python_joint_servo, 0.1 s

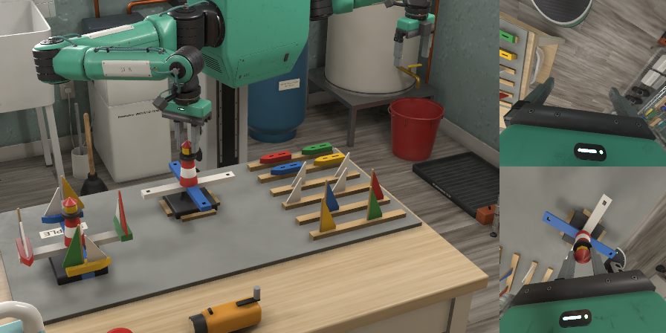R joints 87 90 -78 120 94 -98 -86, 418 -480 1019, 0 0 -100, -90 -45 0, 29. L joints 105 58 -86 120 -75 100 -116, 471 262 1094, 0 1 -100, 0 100 1, 110. Torso joints 613. Base. Camera 1747 -1350 1833, -68 55 -48, 62 78 1
right.servo_j([1.526, 1.570, -1.365, 2.103, 1.646, -1.707, -1.495])
right.gripper.move(0.029)
left.servo_j([1.838, 1.011, -1.510, 2.099, -1.303, 1.751, -2.026])
left.gripper.move(0.110)
torso.move(0.613)
base.move(0.000, 0.000, 0.000)

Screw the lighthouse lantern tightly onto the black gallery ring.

right.servo_j([1.502, 1.573, -1.344, 2.098, 1.652, -1.701, -1.012])
right.gripper.move(0.000)
